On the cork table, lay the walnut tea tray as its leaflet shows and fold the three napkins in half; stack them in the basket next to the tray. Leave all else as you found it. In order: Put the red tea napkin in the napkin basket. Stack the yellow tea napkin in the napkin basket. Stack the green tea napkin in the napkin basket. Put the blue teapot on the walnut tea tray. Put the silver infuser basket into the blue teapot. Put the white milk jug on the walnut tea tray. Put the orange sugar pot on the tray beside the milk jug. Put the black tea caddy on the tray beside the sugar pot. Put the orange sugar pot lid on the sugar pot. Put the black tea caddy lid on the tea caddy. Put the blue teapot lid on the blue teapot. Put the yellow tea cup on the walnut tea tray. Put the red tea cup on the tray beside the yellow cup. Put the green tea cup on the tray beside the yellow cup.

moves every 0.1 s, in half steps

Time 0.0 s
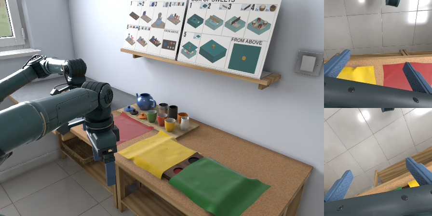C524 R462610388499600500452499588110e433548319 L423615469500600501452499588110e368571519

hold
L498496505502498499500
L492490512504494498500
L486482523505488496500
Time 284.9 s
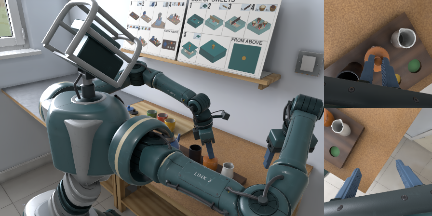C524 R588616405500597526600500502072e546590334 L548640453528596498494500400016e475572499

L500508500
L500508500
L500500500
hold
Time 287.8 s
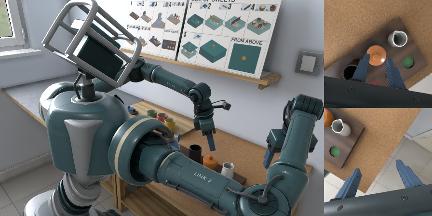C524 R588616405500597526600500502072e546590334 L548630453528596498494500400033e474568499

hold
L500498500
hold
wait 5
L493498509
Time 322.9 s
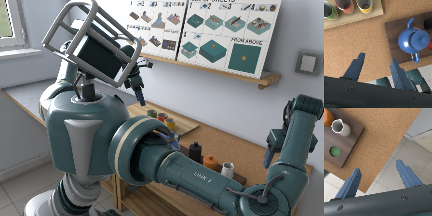C524 R588616405500597526600500502072e546590334 L477606504525597508532500405053e397559536

L446502556500494500500
L445500554500496500504
L445500554501496502500e431534493
L445500554501494502504
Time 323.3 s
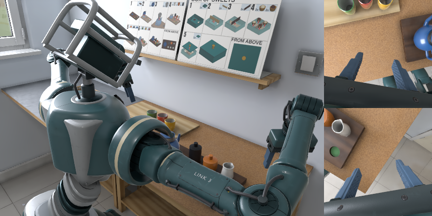C524 R588616405500597526600500502072e546590334 L464607516524597508535499406061e381568535

L447500554500494500500
L445500554500494500504
L445500554501494502500
L445500554503494501504
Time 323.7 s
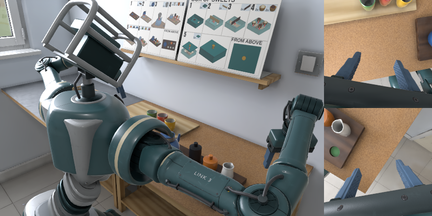C524 R588616405500597526600500502072e546590334 L452607528524597509539499408069e368577532

L445500554502494499500
L445500554500494500500
L450500550
L457500542500496500504
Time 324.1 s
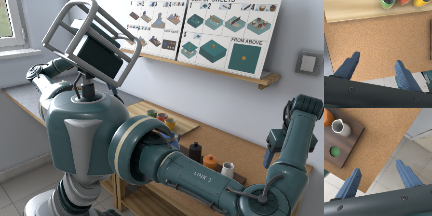C524 R588616405500597526600500502072e546590334 L440607540524597510542499409073e359586527

L466500532500496500500
L475500524
L489500514501498502500
hold
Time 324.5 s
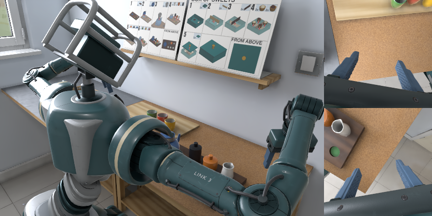C524 R588616405500597526600500502072e546590334 L434607545524597511544499410077e357589525

hold
hold
B499503500
B498509500
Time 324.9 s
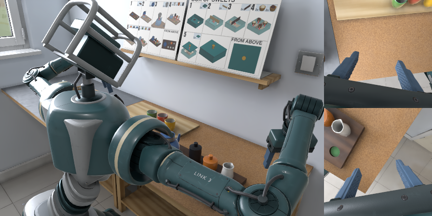C524 R588616405500597526600500502072e546590334 L434607545523597511544500410077e356589526

B497515500
B496521500
B495527500
B494531500
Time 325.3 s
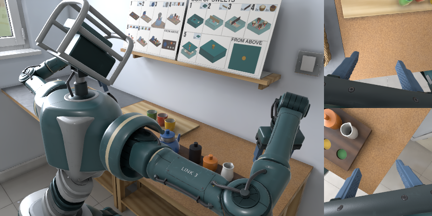C524 R580616410499597526600500502072e538590339 L427607550523597511544500410077e349589530

B493532500
B493532500
B493531500
B494529500
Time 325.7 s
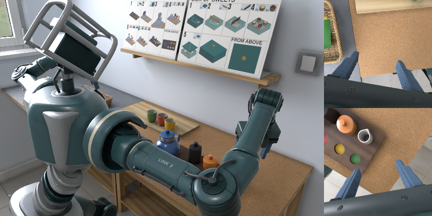C524 R568616418500597526600500502072e526590347 L414607558523597511544499410077e336589538

B495524500
B496519500
B498512501
B499505501
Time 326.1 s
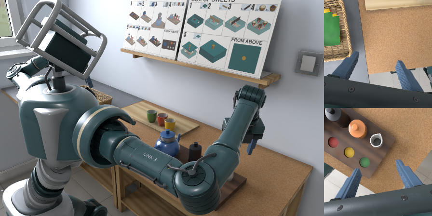C524 R560616423500597526600500502072e518590352 L406607563523597511545499410077e328589543

hold
hold
hold
hold
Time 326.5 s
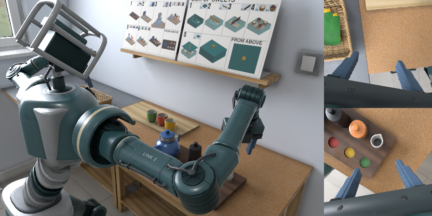C524 R560616423500597526600500502072e518590352 L406607563523597511545499411077e328589543

hold
R494500511
R488498527
R482498543498498501500
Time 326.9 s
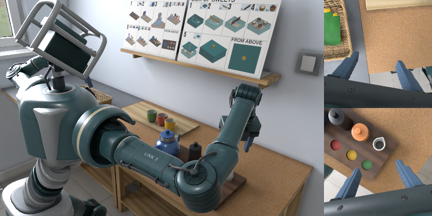C524 R559616425500597526600500502072e520591353 L406607563523597511545500411077e328589543

R476498554
R470498567499496498500
R467498575499496498500
R464498579498498501500
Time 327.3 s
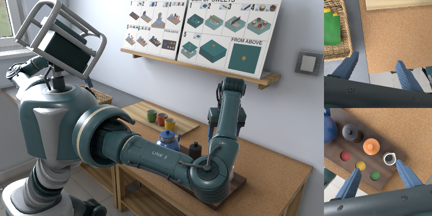C524 R552616440499597525600499505072e527594362 L406607563523597511545500411077e328589543

R464498579498498501500
R465496576498496501500
R466496578
R464498579498498501500e529504577
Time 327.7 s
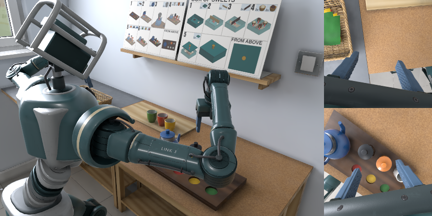C524 R544615457498597523600500507072e535597379 L406607563523597511545500411077e328589543

R464498579498496501500e524496577
R464498579500496500500e519486568
R466498578499496498500e515486574
R464496579e513482575
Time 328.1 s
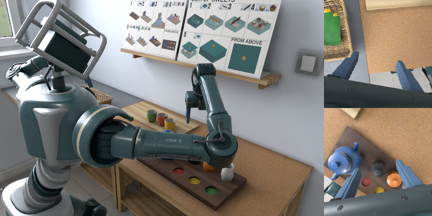C524 R535614477498598521600500510072e540595396 L406607563523597511545500411077e328589543

R464498579498498501500e505478572 Le500500500
R466504578e502486571
R465512576500498500500e498494571
R467520575e495504570
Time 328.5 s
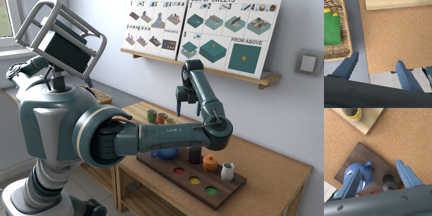C524 R528616492498598520599500511072e540592412 L406607563523597511545500411077e328589543

R469524574e491506569
R468526577
R468526577
R467526575
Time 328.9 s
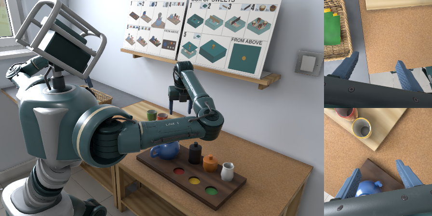C524 R519622511498598520599500511072e537593428 L406607563523597511545500411077e328589543

R467528575
R469528574
R470530572
R477536558
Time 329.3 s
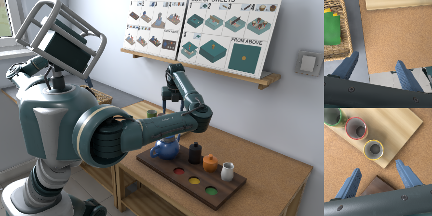C524 R513628525498598520599500511072e531594443 L406607563523597511545500411077e328589543

R487540540
R493538525
R497528514
R501516506
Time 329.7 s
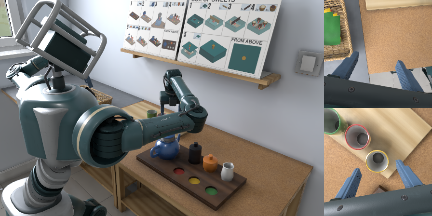C524 R511636531498598520599500511072e528597448 L406607563523597511545500411077e328589543

hold
hold
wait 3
R500502500
R499506503
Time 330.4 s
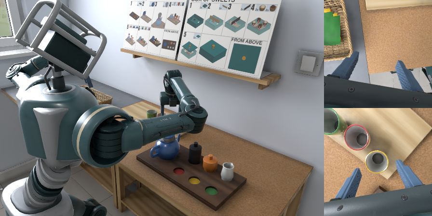C524 R511636532498598521599500511072e528598448 L406607563523597511545499411077e328589543

R499508503
R499510503
R499510503
R499512503
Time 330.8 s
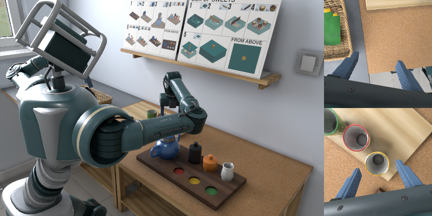C524 R511639532498598521599500511072e527599448 L406607563523597511545499411077e328589543

R499512503501500502500
R501512502
R500510500
R498510501
